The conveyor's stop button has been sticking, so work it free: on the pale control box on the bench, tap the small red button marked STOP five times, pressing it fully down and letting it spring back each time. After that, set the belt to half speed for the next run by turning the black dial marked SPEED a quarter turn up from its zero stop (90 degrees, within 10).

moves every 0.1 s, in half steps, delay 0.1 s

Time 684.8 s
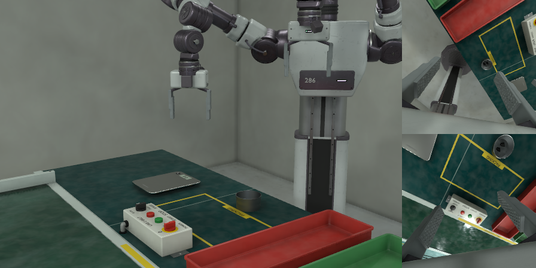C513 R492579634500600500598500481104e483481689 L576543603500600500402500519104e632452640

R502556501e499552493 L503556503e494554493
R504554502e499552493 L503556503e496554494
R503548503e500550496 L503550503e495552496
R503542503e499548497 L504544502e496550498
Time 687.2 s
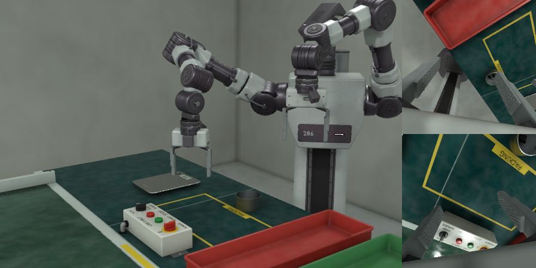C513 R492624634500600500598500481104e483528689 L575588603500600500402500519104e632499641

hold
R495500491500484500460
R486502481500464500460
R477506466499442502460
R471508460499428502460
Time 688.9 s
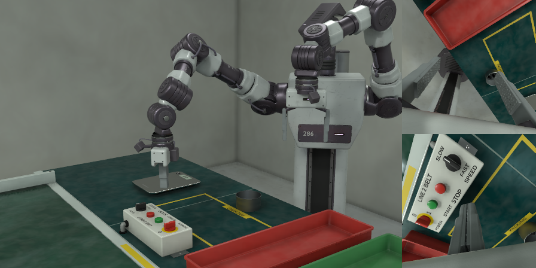C513 R471630607501600500508500600000e493528661 L575589603500600500402500519104e632499641

R470506457499424502500
R473506462497432501500
R479502472497446501500
R484500480500460500500
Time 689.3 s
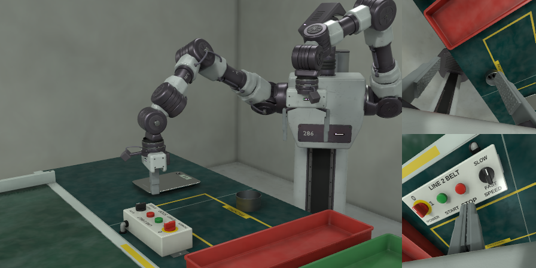C513 R465631598500600500459500591000e497532651 L576589603500600500402500519104e632499641

R493498491500476500500
hold
R502498501
hold
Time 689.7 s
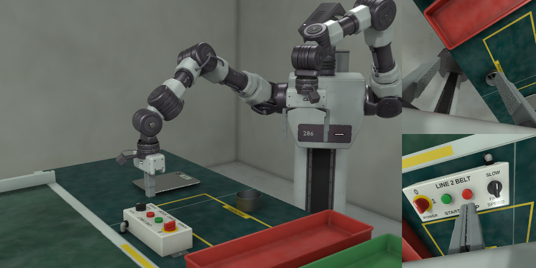C513 R463632595500600500442500581000e499534648 L575589603500600500402500519104e632499641

hold
R501520498499502502500
R500538496499504502500
R500548496
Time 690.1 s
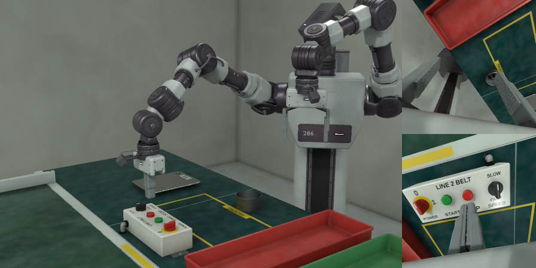C513 R463634595500600500443500582000e498534647 L576588603500600500402500519104e632499641

R500542496
R500534500
R502526501
R504520502
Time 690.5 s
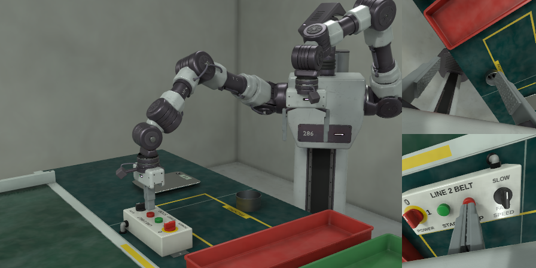C513 R462642594500600500444500583000e497540645 L575589603500600500402500519104e632499641

R504514502
R504512502
R501510503
R501510503
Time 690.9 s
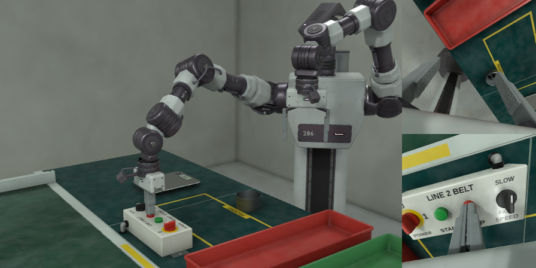C513 R462645594500600500444500583000e496542645 L575589603500600500402500519104e632499641

R501508503
hold
hold
R501500503
R501492503
